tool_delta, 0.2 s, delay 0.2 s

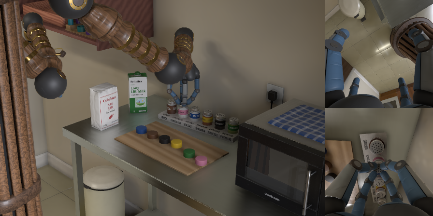R 91 896 2128, 1 100 1, 100 -1 5, 20, tips 0 -19 178, 18 0 178, 0 20 179, -21 0 180. L -514 826 2089, 0 100 0, 86 0 -52, 195, tips 0 110 179, 110 0 179, 0 -110 179, -110 0 179. Camera 988, 0 40 92, 100 0 0

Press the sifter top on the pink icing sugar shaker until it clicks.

R498500500500499500499t500500500i503501503m500499500r503500499 L500501499500500500500
